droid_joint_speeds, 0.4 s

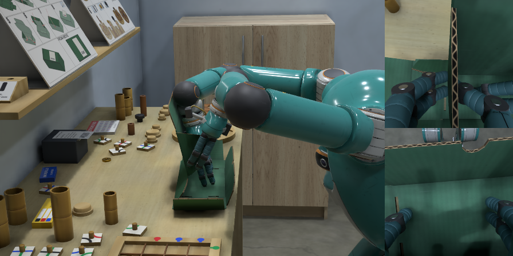R joints 119 46 -72 93 107 -95 -16, 466 -32 21, -25 3 -97, -1 100 3, 102, tips 0 -60 146, 12 58 147, -12 59 147. L joints 136 65 -82 126 -97 85 3, 493 92 97, 44 0 -90, 1 -100 0, 0, tips 0 7 144, 12 -7 146, -12 -6 146. Torso joints 311. Base. Camera 367 1558 635, 8 -95 -29, -100 -8 -3

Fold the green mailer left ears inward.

[0.00, 0.00, 0.00, 0.01, 0.00, 0.00, 0.01, 0.31, 0.000, 0.000, 0.000, 0.000, 0.000, 0.000, 0.000, -0.003, -0.001, 0.02, -0.08, 0.09, -0.53, 0.53, 0.15, -0.38, 1.00, 0.000, 0.000, 0.000, 0.000, 0.000, 0.000, 0.000, 0.000, 0.000, 0.000, 0.000, 0.000, 0.000]
